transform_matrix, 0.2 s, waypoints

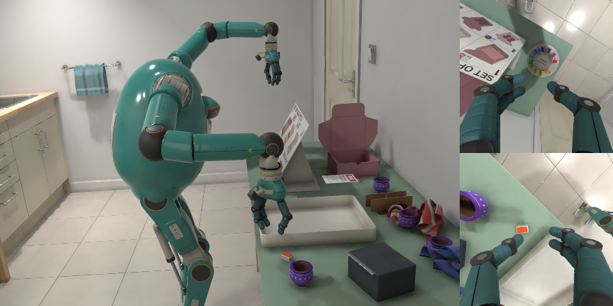R 246 -601 99, -1 1 -100, -58 81 1, 41, tips 0 -30 146, 12 29 146, -12 28 146. L 500 328 359, 0 0 -100, -24 97 0, 34, tips 0 26 145, 12 -25 147, -12 -25 147. Base. Camera -10 -1646 660, 14 94 -30, 98 -16 -7
right matrix: -0.814 -0.580 -0.008 0.246 -0.580 0.814 0.009 -0.601 0.001 0.012 -1.000 0.099; gripper: 0.041; thumb: 0.000 -0.030 0.146; index: 0.012 0.029 0.146; middle: -0.012 0.028 0.146
left matrix: -0.971 -0.239 -0.005 0.500 -0.239 0.971 0.002 0.328 0.004 0.003 -1.000 0.359; gripper: 0.034; thumb: 0.000 0.026 0.145; index: 0.012 -0.025 0.147; middle: -0.012 -0.025 0.147
base: 0.000 0.000 0.000

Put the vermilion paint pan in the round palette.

right matrix: -0.810 -0.587 -0.002 0.278 -0.587 0.810 0.004 -0.626 -0.001 0.004 -1.000 0.074; gripper: 0.040; thumb: 0.000 -0.029 0.146; index: 0.012 0.028 0.146
left matrix: -0.972 -0.237 -0.003 0.501 -0.237 0.972 0.001 0.327 0.003 0.001 -1.000 0.358; gripper: 0.035; index: 0.012 -0.026 0.147
